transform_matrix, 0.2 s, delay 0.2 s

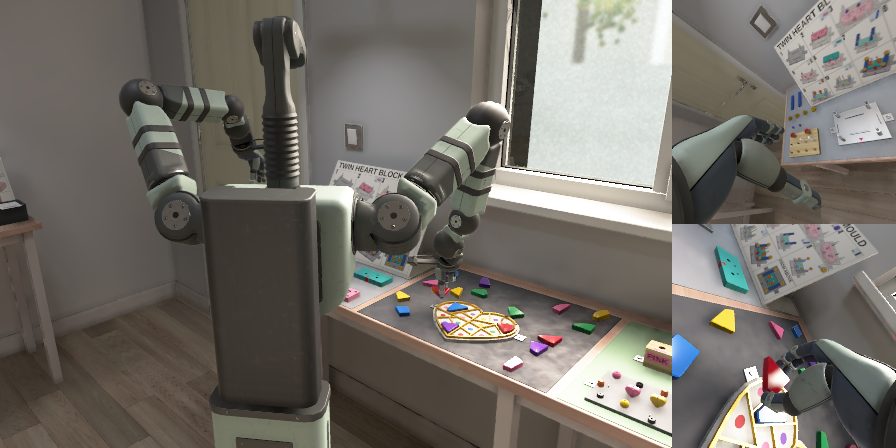R 392 -325 60, 7 0 -100, 99 -9 7, 32, tips 13 16 105, 20 60 105, 5 60 105, -8 34 49. L 524 203 307, 0 0 -100, -100 0 0, 81, tips 13 10 103, 18 -89 104, 3 -89 105, -11 -90 102. Base. Camera -914 -262 661, 94 16 -31, 16 -99 -2
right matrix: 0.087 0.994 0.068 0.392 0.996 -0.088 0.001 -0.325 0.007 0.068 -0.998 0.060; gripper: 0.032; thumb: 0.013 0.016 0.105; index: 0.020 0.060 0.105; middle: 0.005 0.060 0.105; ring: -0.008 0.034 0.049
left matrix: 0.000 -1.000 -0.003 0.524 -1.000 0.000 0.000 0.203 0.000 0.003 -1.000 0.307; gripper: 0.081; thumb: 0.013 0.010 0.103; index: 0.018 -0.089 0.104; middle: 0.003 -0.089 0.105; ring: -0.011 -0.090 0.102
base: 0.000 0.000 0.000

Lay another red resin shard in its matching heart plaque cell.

right matrix: -0.407 0.906 0.118 0.331 0.914 0.403 0.052 -0.350 0.000 0.129 -0.992 0.061; gripper: 0.017; thumb: 0.014 0.023 0.103; index: 0.020 0.056 0.104; middle: 0.005 0.057 0.104; ring: -0.009 0.036 0.048
left matrix: 0.000 -1.000 -0.001 0.524 -1.000 0.000 0.000 0.202 0.000 0.001 -1.000 0.307
